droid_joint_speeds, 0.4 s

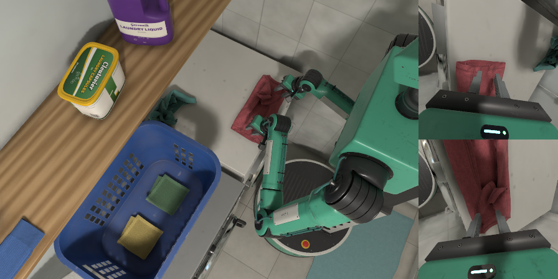R joints -22 -9 1 127 -6 -75 84, 402 -226 67, 49 -2 -87, 87 -1 49, 35. L joints 17 16 -65 110 -3 -90 -25, 433 3 59, 48 -2 -88, 88 -2 48, 29. Torso joints 842. Base. Camera 293 577 1403, 19 -31 -93, -87 -49 -2

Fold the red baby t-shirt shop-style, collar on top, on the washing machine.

[0.14, 0.07, -0.04, 0.07, 0.00, -0.42, 0.00, 0.68, 0.04, -0.03, 0.09, 0.08, 0.22, -0.20, -0.08, 0.71, 0.000, 0.000, 0.000, 0.000]
